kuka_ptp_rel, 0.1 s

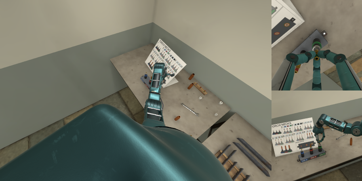R joints -36 38 71 -17 -73 -153, 546 310 142, -2 1 -100, -99 -16 1, 7, tips 0 -12 152, 10 6 152, -10 6 152. Torso joints 787. Base. Camera 75 52 817, 34 40 -85, 76 -65 0

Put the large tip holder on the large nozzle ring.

PTP_REL {A1 0.04, A2 -0.09, A3 -0.39, A4 -0.01, A5 0.47, A6 0.11}
GRIP(0.0)
